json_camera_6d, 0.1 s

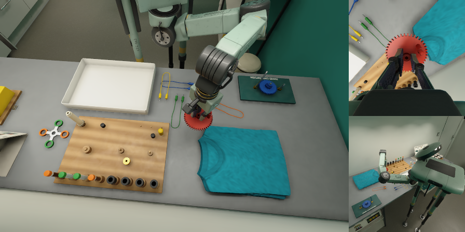R 91 -7 585, 0 44 90, 66 67 -33, 18. Base. Camera 720, 0 -44 -90
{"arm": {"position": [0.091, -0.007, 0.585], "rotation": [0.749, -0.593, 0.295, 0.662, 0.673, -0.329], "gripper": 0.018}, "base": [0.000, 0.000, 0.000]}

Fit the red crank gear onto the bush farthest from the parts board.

{"arm": {"position": [0.151, -0.034, 0.599], "rotation": [0.750, -0.595, 0.289, 0.662, 0.675, -0.327], "gripper": 0.000}, "base": [0.000, 0.000, 0.000]}
